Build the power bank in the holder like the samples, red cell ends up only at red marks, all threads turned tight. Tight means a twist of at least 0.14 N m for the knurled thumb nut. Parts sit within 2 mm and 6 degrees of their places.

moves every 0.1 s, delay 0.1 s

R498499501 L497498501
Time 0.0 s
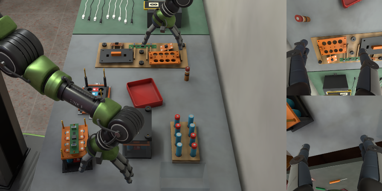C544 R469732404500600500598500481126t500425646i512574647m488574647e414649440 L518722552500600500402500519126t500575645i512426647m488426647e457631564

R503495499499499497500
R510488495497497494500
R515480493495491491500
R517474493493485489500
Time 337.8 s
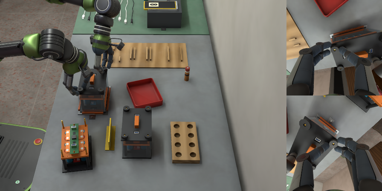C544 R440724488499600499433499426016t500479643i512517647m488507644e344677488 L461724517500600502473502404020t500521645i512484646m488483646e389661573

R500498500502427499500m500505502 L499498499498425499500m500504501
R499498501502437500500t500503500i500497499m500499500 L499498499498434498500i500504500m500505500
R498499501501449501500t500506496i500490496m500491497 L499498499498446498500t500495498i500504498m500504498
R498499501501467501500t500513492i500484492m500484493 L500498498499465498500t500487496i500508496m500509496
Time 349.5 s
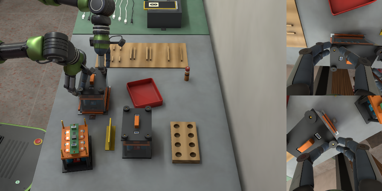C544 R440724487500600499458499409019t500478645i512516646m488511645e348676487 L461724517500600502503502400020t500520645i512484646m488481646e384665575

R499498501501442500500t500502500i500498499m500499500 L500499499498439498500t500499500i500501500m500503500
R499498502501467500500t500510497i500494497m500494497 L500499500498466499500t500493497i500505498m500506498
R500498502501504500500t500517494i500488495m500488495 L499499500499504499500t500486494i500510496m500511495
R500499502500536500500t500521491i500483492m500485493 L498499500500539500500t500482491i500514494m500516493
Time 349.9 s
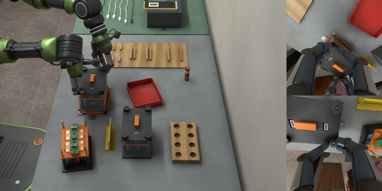C544 R440724487501600499517499401018t500477645i512514647m488511647e358671485 L461724517499600501562501422015t500517646i512486647m488484648e376669576

R500499501500558500500t500515494m500489495 L497499499500561500500
R500498501500568500500t500516493i500482492 L497499500499571500500t500481491i500512495m500517493
R501498500501572499500i500481492 L497498500498576500500t500480490i500511495m500518492
R501498499501573499500t500517493m500493497 L497498500498578501500t500479490i500511495
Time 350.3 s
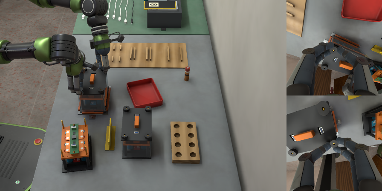C544 R440724488500600499483499401008t500484643i512513646m488504644e351675486 L461724517500600502531502405010t500515644i512491645m488485647e381667576

R501498498500573498500 L497498501499578501500
R501498498500569498500t500511496i500489496m500496498 L497498501499574502500t500487495i500506498m500511496
R501498497500559497500t500502499i500499500m500499500 L497497502499563502500t500498500i500501500m500502500
R501498497t500499500i500502500m500502500 L497497503499539502500t500501500i500498500m500499500
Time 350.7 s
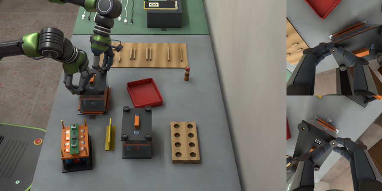C544 R441724488498600500414498449008t500483644i512512646m488503643e341678489 L461724517502600501442502418009t500515644i512492645m488486646e394656571

R500498497500500498500t500499500i500503500m500503500 L498498502499499501500t500502500i500497500m500497500
R500498498499466499500t500498500i500504500m500504500 L498499502500463501500t500502499i500496500m500496500
R499498498499443499500 L498499502500439501500t500503499i500492500m500494500
R499498498500433499500t500499499m500504500 L498499501500428501500t500504500i500490501
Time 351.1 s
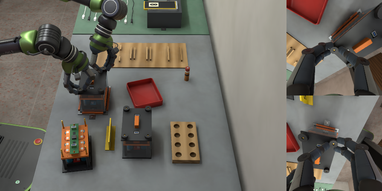C544 R441724488499600500407499464013t500480644i512515646m488505644e339679490 L461724517501600500430501429015t500519645i512489645m488484647e397653569

R499498499501428499500 L498498500499425500500t500504500m500497500
R500498500501427499500t500496502i500495500m500505503 L499498499499424499500t500495501i500502501m500505500
R500498501501427499500m500506503 L499498499499423499500t500490501i500503501m500505500
R499498501501431500500t500496502 L499498499498428499500m500505500
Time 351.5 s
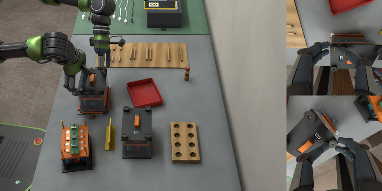C544 R440724487500600499456499410018t500478644i512517647m488509644e348676487 L461724517500600502501502400024t500522645i512481646m488480647e384665575

R499498501501441500500t500502499i500498499m500500501 L499499499498439499500t500498500i500505500m500505500
R499498502501456501500t500512496i500492496m500492497 L500499500498454498500t500497499i500502500m500502500
R499499503501473501500t500520493i500486494m500485494 L500499501499472499500t500489495i500507497m500508497
Rt500520492i500483493m500484493 L500499500499486499500t500481491i500512495m500513494
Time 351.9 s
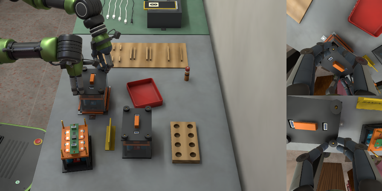C544 R440724487501600499521499402018t500478644i512514647m488511646e358671485 L461724517499600501566501425014t500516646i512485647m488484647e376669576

Rt500516494i500482493m500489496 Lt500480490i500513494m500515493
Ri500481492m500491496 Lt500482492i500513495
Rt500515494i500480492 L499498501t500482491i500514494m500516493
Rt500516494i500479491m500491496 Lt500481491i500515494
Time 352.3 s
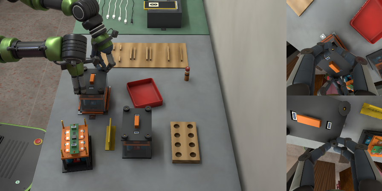C544 R440724487500600500533500406009t500484643i512514646m488504644e360670485 L461724517500600500574500433010t500513644i512486646m488486646e375670576

Lm500516493
Lt500480491
L498497502
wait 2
L498497502
Lt500481491i500514494
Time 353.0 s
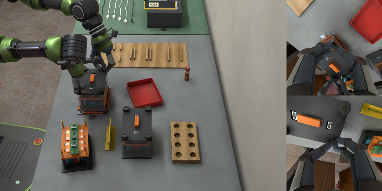C544 R440724487500600500533500406008t500484643i512514646m488504644e360670485 L461724517500600500574500433010t500513645i512487646m488486646e375670576

hold
hold
R500499501500522499500 L498497502500521500500
R501499501500543499500 L497497502501544500500
R501499501500560499500 L497497502500563500500t500482491m500514494
